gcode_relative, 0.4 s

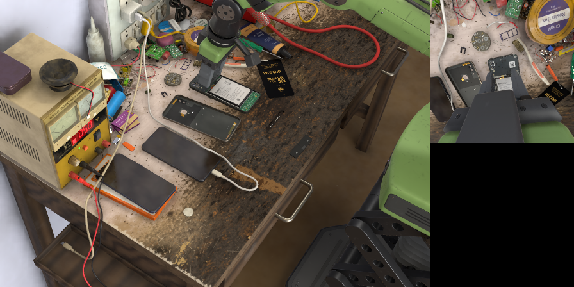R 578 44 798, 18 0 -98, 4 -100 0, 38. Camera 51 882 1759, 33 -54 -77, -83 -56 4

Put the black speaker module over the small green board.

G91 G1 X-84.7 Y10.3 Z1.9 A0.0 B0.2 C-1.7 S79.6
